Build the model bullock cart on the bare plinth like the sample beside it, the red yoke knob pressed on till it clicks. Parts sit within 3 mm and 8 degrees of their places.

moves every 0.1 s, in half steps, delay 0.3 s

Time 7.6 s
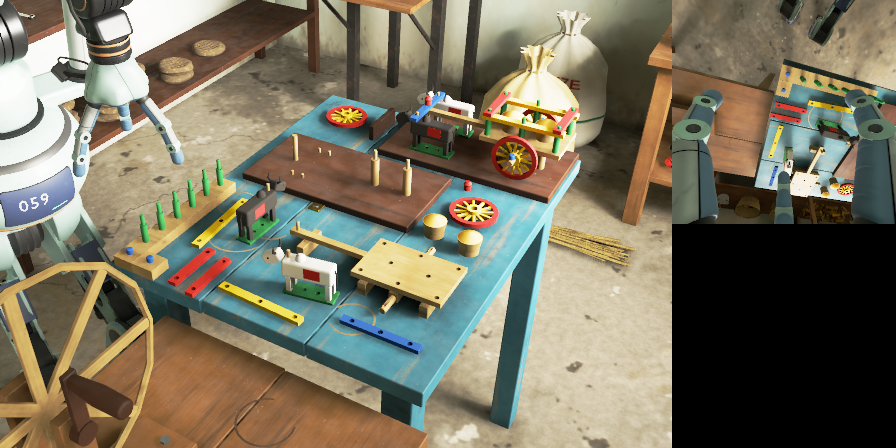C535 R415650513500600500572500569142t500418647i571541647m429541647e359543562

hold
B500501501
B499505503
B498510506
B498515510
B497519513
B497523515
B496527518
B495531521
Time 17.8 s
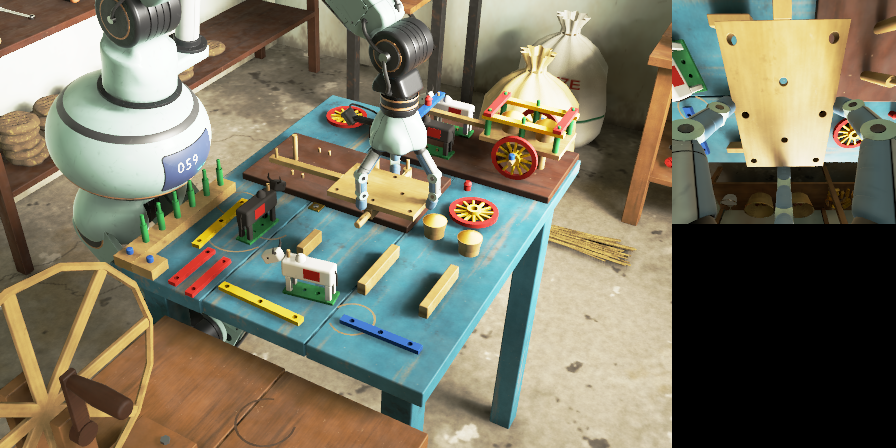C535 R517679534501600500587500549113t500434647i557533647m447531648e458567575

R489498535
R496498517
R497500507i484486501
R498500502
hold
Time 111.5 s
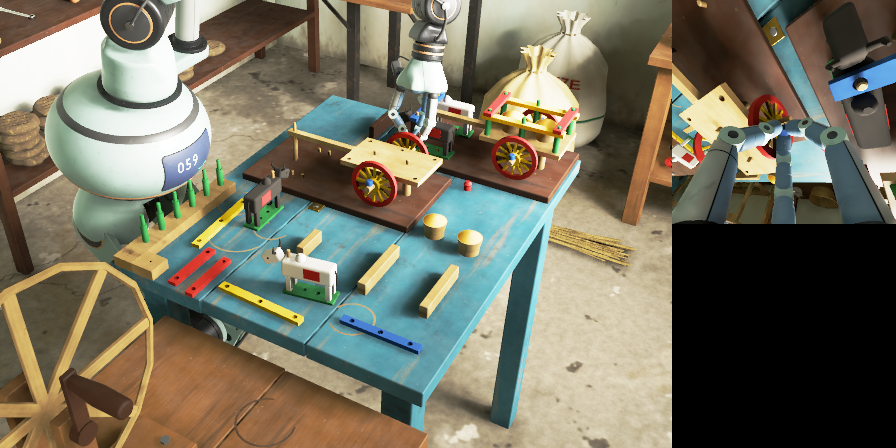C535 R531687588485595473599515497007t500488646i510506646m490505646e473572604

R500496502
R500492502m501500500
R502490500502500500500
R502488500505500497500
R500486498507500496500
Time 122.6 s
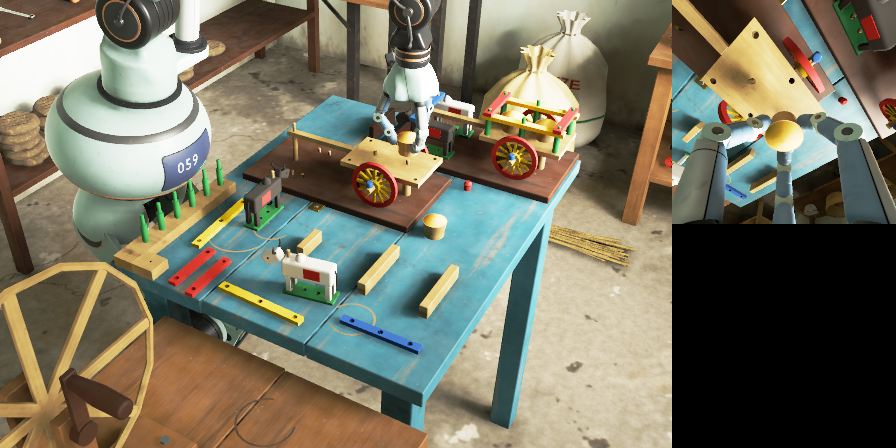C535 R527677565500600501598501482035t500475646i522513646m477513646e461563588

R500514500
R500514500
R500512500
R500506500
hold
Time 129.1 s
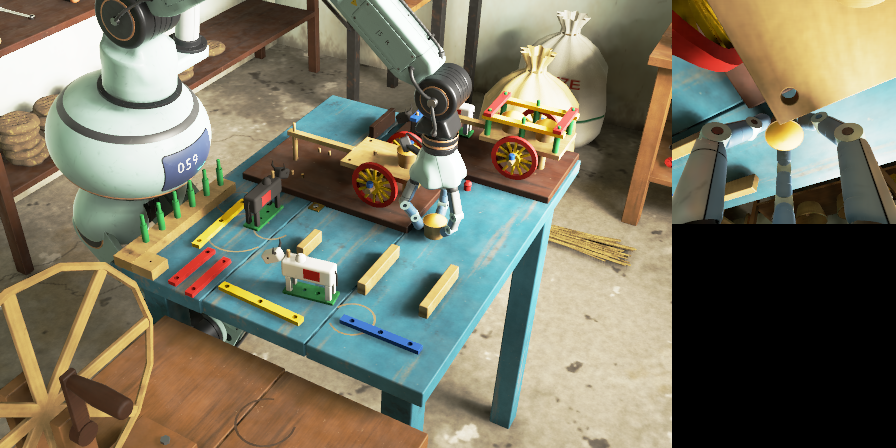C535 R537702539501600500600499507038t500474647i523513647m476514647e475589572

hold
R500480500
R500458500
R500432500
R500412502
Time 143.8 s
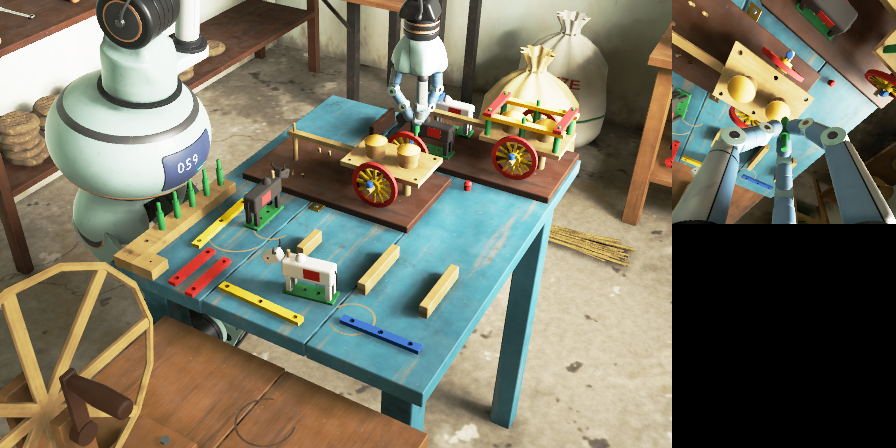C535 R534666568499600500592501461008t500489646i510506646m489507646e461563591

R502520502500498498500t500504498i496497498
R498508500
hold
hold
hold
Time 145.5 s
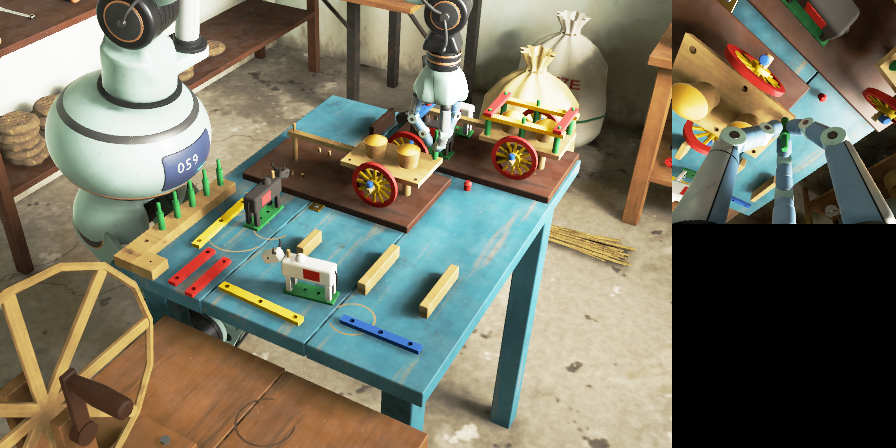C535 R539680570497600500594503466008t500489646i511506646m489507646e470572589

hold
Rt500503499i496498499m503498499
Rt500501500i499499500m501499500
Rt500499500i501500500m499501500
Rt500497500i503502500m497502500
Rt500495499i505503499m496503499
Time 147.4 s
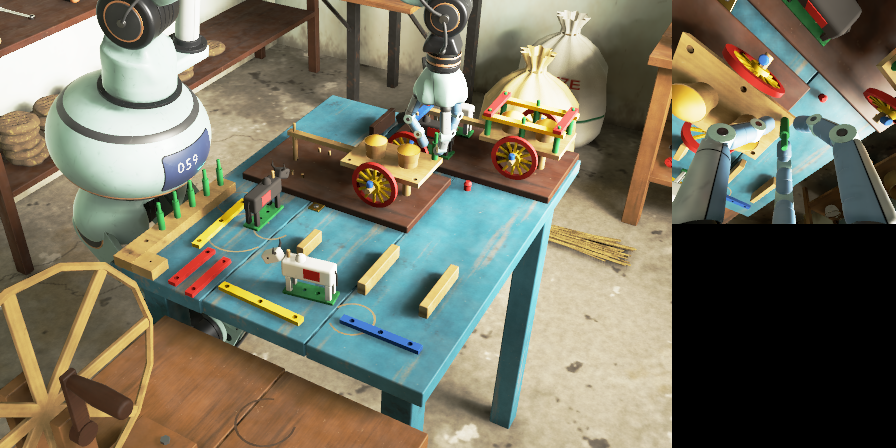C535 R539680570498600500594502466025t500479646i518510647m482510646e470571589

R500454500
R500456500
R500464500
R500478500
hold
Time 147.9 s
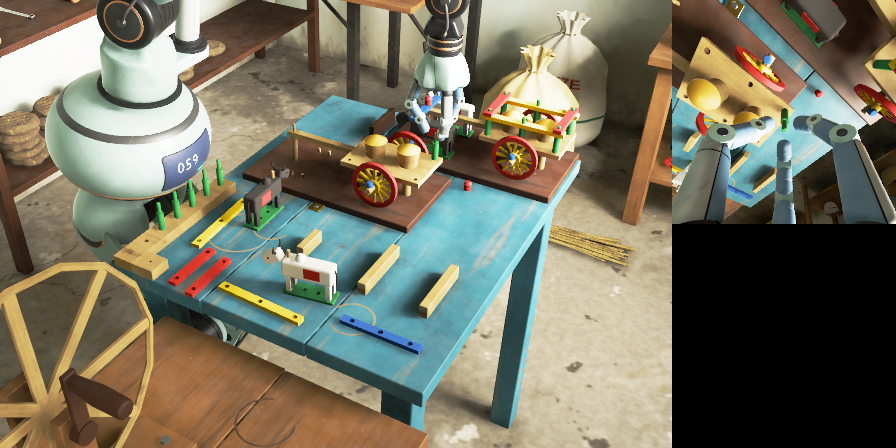C535 R539670570498600500594502466025t500479646i518510647m482510646e466567590

hold
hold
B495501500
B483503500
B468505500
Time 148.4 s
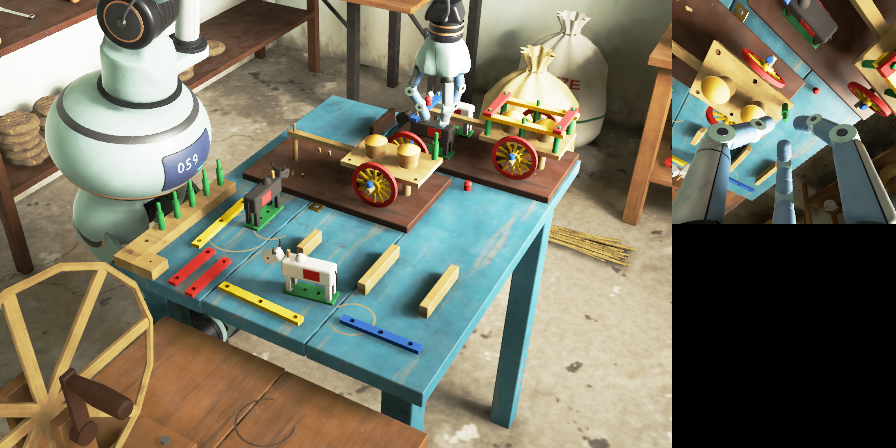C535 R539666570498600500594502466025t500479646i518510647m482510646e465566591

B456507500
B452508500
B455507500
B468505500
B487502500
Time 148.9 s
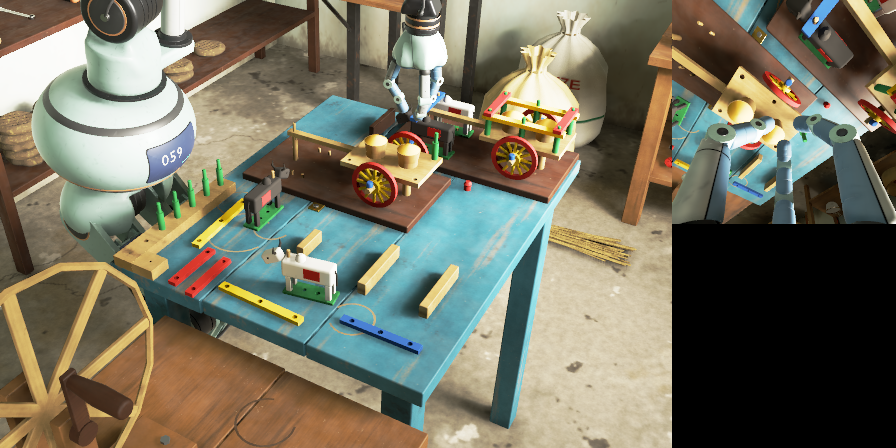C535 R526666581498600500594502466025t500479646i518510647m482510646e452566602

hold
hold
hold
hold
hold
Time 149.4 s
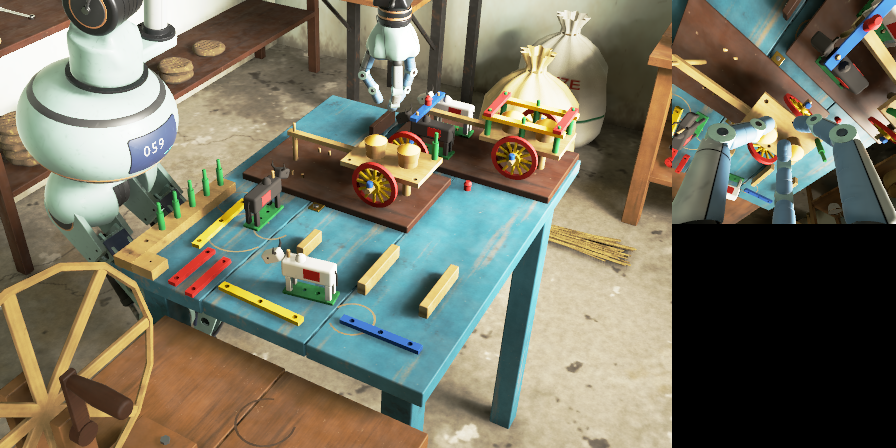C535 R520667586497600501594503466025t500479646i518510647m482510646e445566607

hold
R484500491500506500500
R461500482500512500500
R438500469500520500500
R422500462500526500500
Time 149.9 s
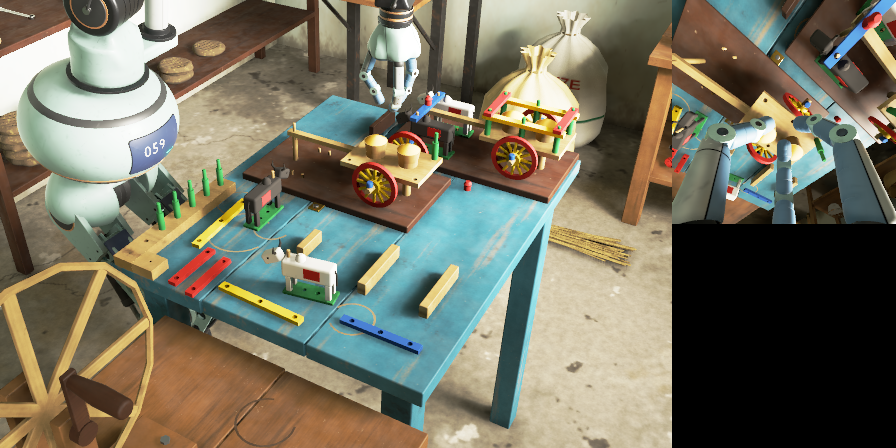C535 R518666585498600500593502464026t500479646i518511647m482510646e444566607

R410498457500528500500
R406498454498530500500
R406500454498530500500
R403500452500532500500
R403500452500532500500
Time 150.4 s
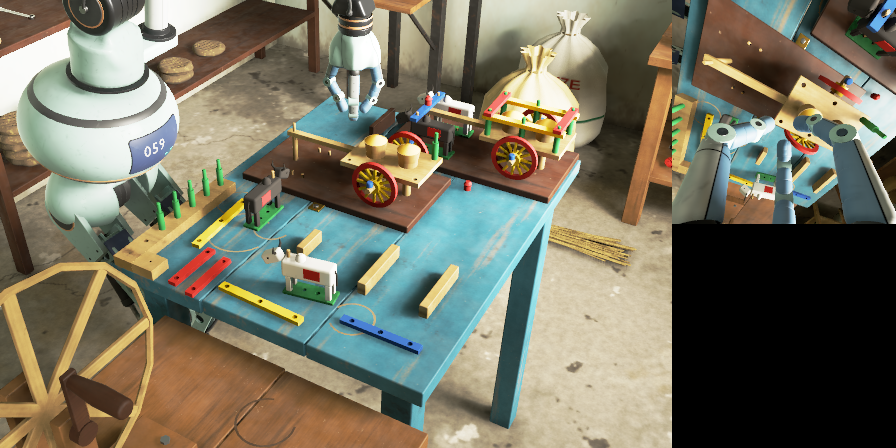C535 R497666575498600501582502443026t500479646i518511647m482510646e431556605

R404500454498530500500
R406500456498530502500
R406500454500530502500
R405500452500530500500
R403500452498530500500
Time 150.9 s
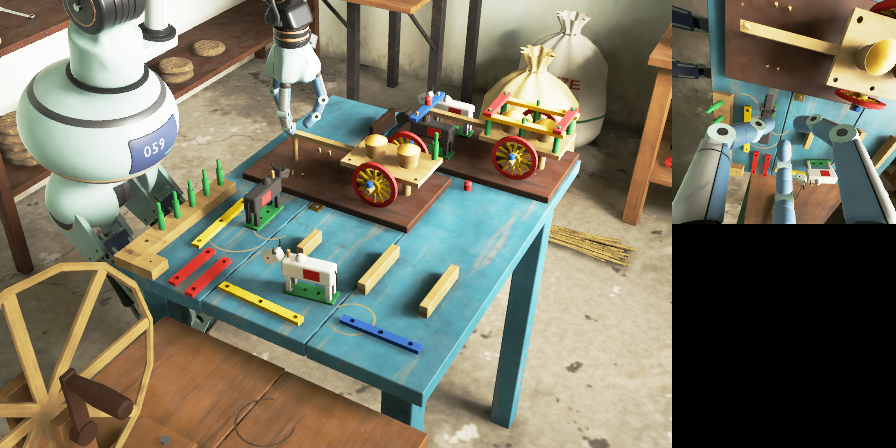C535 R471666563499600500562501422026t500479646i518511647m482510646e418549604

R406500456498530500500
R406504454498532502500
R407512453500532502500
R409524453500530500500
R410538457498528500500
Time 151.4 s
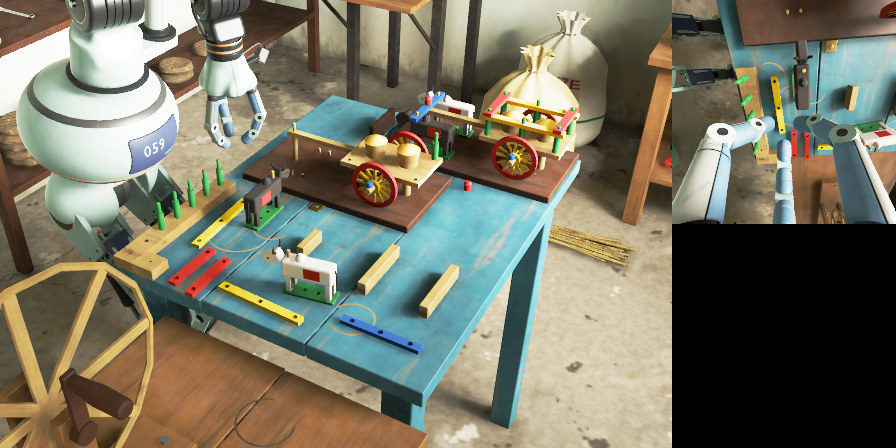C535 R445667550500600500537500407026t500479646i518511647m482510646e408546603

R417548459498526502500
R433550468498522502500
R447550475498516502500
R468534485498510500500
R484518491500506500500
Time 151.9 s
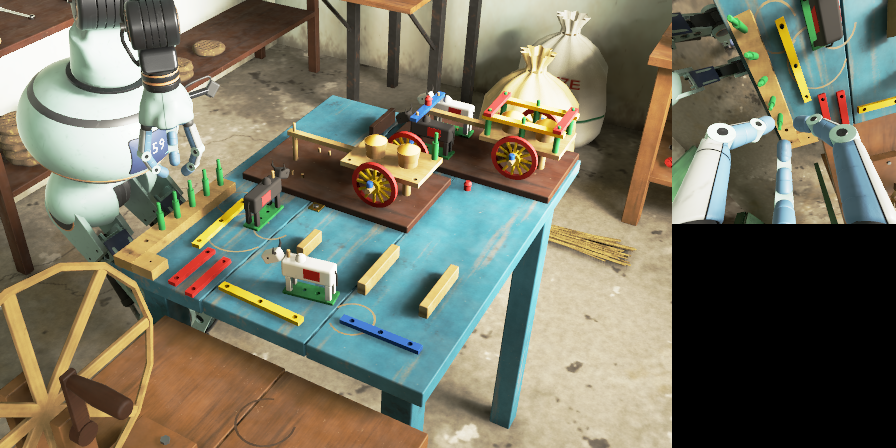C535 R422677539500600501513501401026t500479646i518511647m482510646e406549593

R495506497
R498504498
hold
R500500500
hold
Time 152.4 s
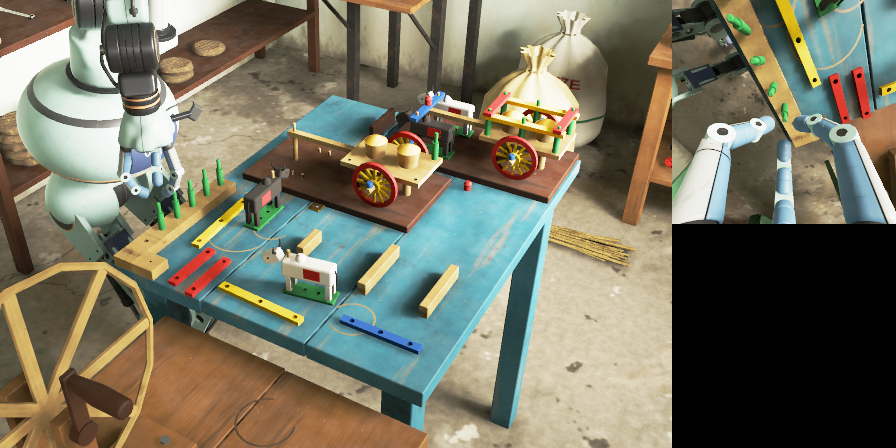C535 R417682537500600501507501400026t500479646i518511647m482510646e406551589

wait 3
R502500500
hold
R502500500
hold
hold
R500516500
R498532500
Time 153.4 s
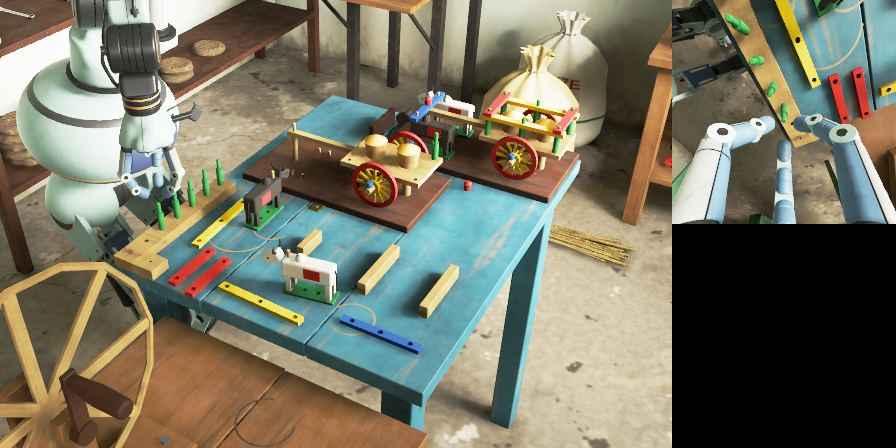C535 R418682536500600500507500400026t500479646i518511647m482510646e406551589

R498538500498500500500
R498538500
R500532500
R500528500
R500524500
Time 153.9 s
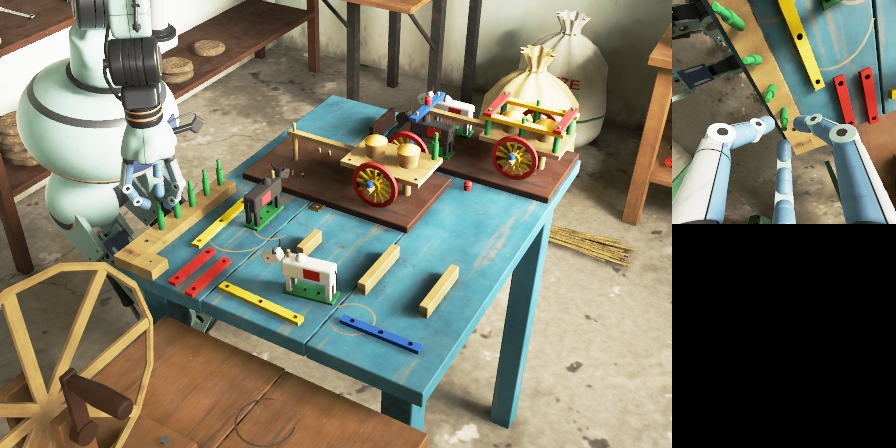C535 R417689536500600500507500400026t500479646i518511647m482510646e408554584

R500520500
R500512500
hold
hold
hold
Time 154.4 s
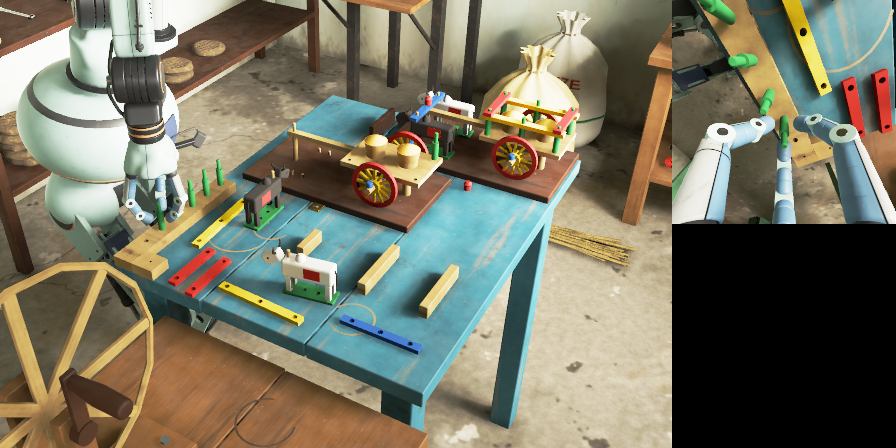C535 R417695536500600500507500400026t500479646i518511647m482510646e410557579

Rt500504500i496497500m503498500
hold
Rt500504500i496497500m503498500
Rt500504501i495498500m504498501
Rt500504501i495498500
Rt500505500i495498500m504498500
Rt500506500i495497500m505497500
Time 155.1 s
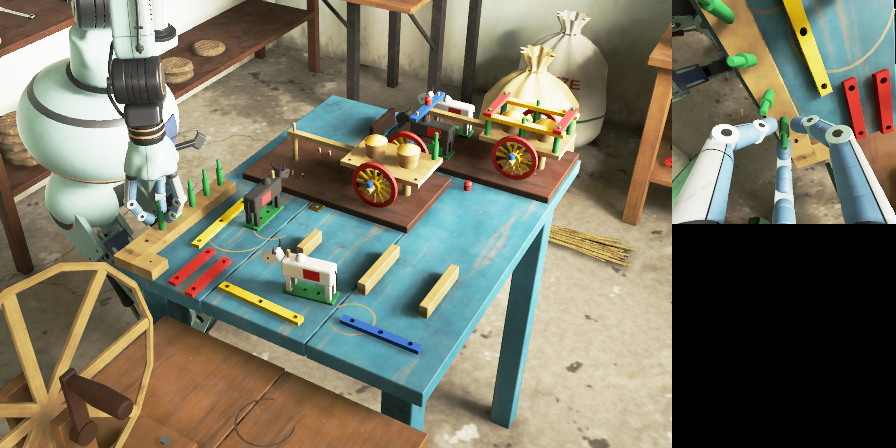C535 R417695536500600500507500400017t500483646i514508647m485509646e410557579

Rt500506500i495497500m505497500
Rt500503498i496497497m504497497
Rt500504497i494496496m506497496
hold
Ri495497497m505497497
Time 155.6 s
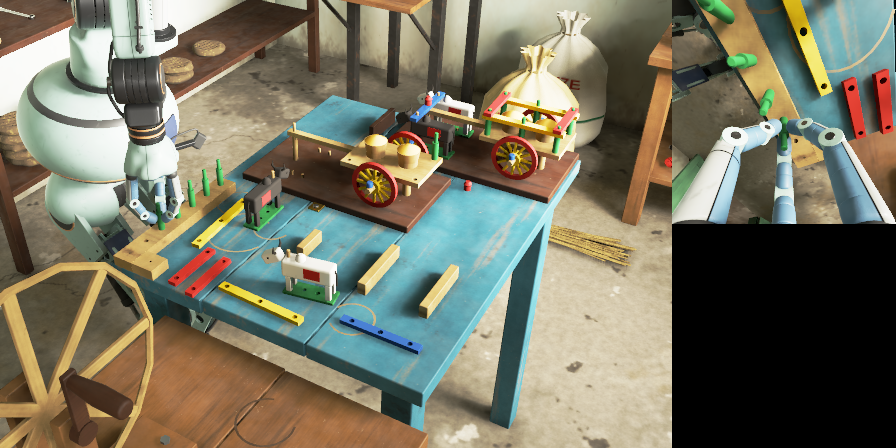C535 R417695536500600500507500400008t500489648i510506648m488507648e410557579

hold
hold
R500484500
R500466500
R500450500
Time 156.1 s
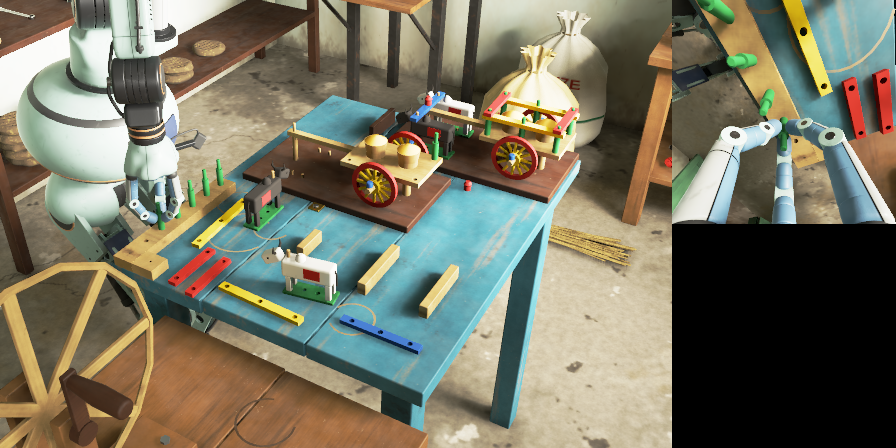C535 R417695536500600500507500400008t500488647i510505647m489507647e410557579

R500438500
R504418501
R515406503500496500500
R544422506500488500500
R578446509502482500500
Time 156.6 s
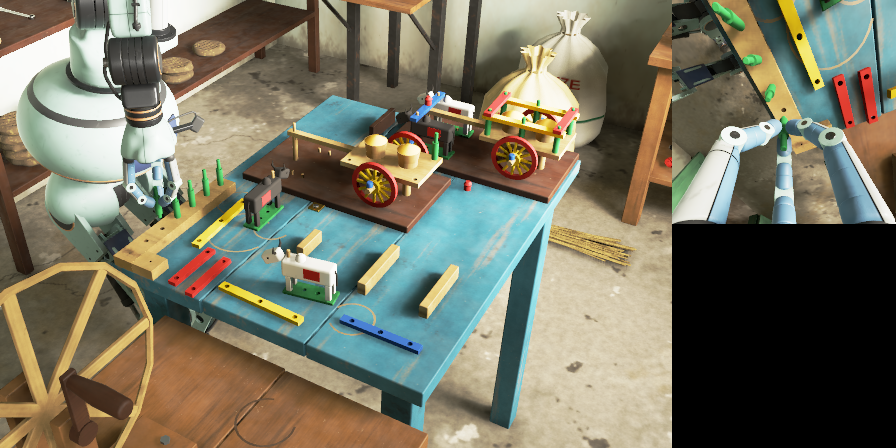C535 R417683536500600499507499400008t500488647i510505647m489507647e406550590

R599472513502476502500
R604492514502474500500
R608500515500472500500
R610502516500472498500
R610502516502474498500
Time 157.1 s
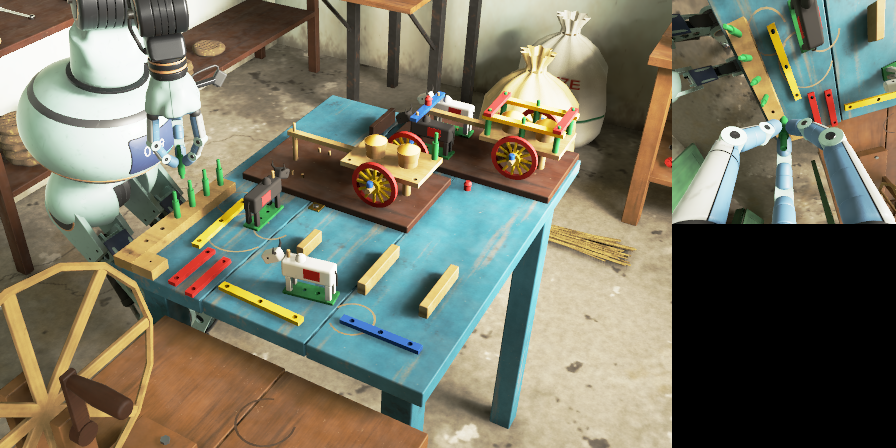C535 R435667539499600500522500403008t500488647i510505647m489507647e409548598

R608502515502474498500
R606502515500472498500
R608500515500472498500
R608500515500474498500
R608500515502474500500i494498497
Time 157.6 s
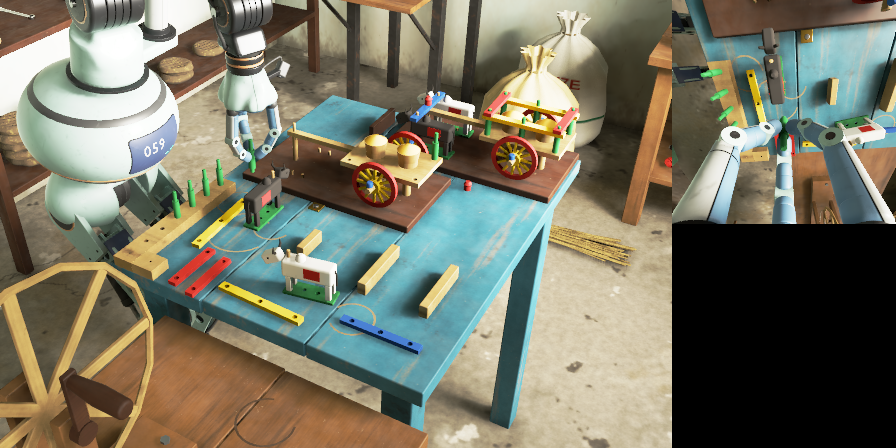C535 R464668543499600500546500411008t500488647i510505647m489507647e420554595

R606500515502474500500
R606502515500474498500
R606502517500472498500
R606500517500472498500
R608500515500474498500
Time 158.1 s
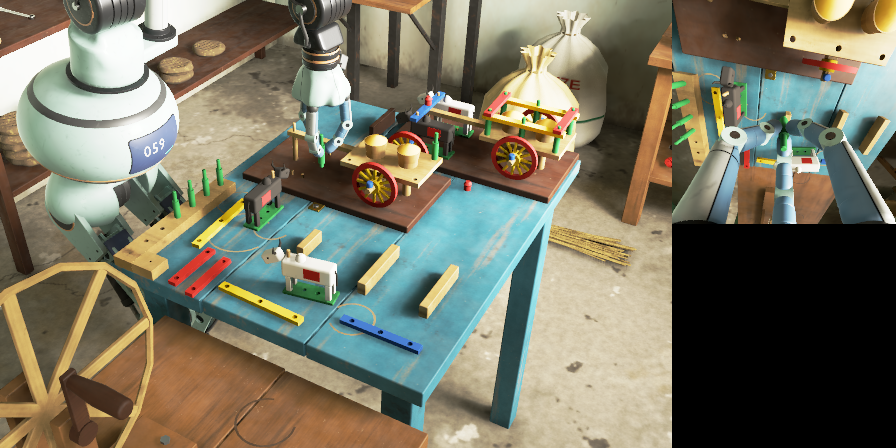C535 R494668547499600500567501426008t500488647i509506647m488507647e435564592

R605504513500474498500
R589516513500478498500
R568528509500484498500
R538528504500490498500
R510522500
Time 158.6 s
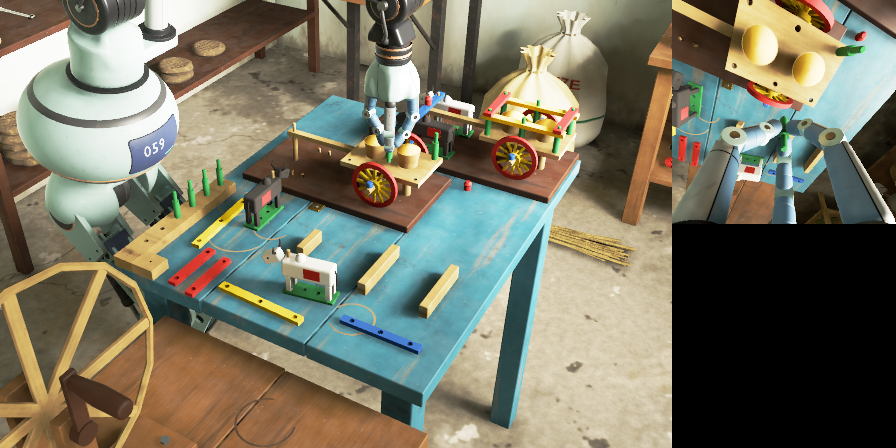C535 R522668551499600500583501445008t500488647i509506647m488507647e451582591

R500510500
R498504500
hold
hold
hold
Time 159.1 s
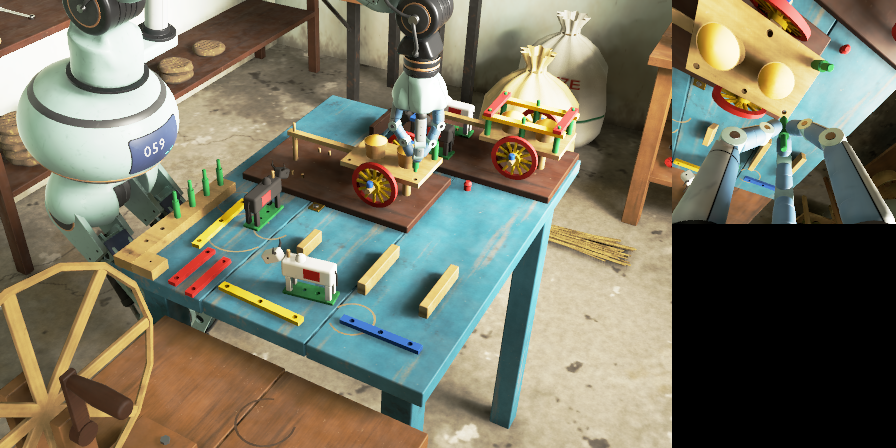C535 R529674552500600500587500450008t500488647i509506647m488507647e455587590

R502508500
R502516500
R500518502
R500516502
R500514500
R500512500
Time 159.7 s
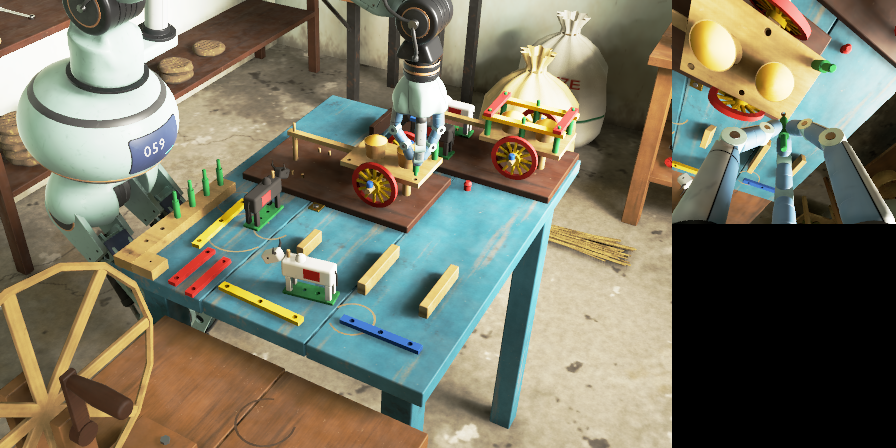C535 R529676552500600500587500450008t500488647i509506647m488507647e455588590

R500512500
R500510500
R500506500
hold
hold
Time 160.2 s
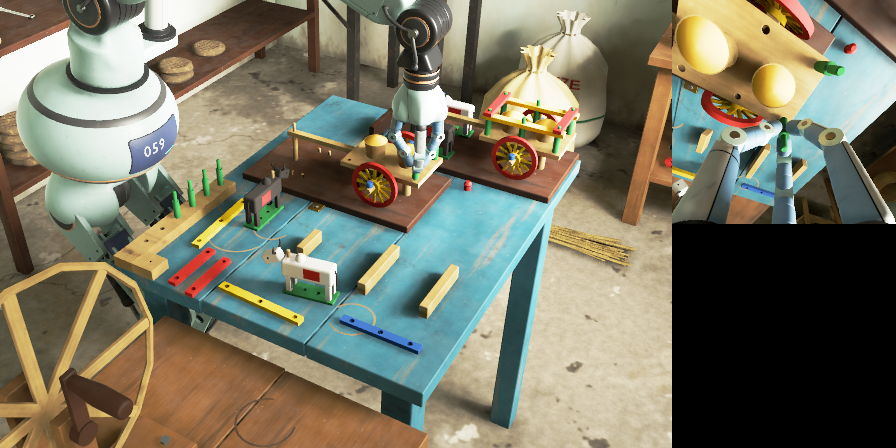C535 R529680552500600500587500450008t500488647i509506647m488507647e456589590

Rt500503498i496498498m504498498
Rt500501499i499499499m501499499
Rt500499500i501501500m499501500
Rt500497500i503502500m497502500
Rt500495500i504503500m496502500
Rt500484500i514508500m486508500
Rt500477500i520511500m481511500
Rt500482500m485509500
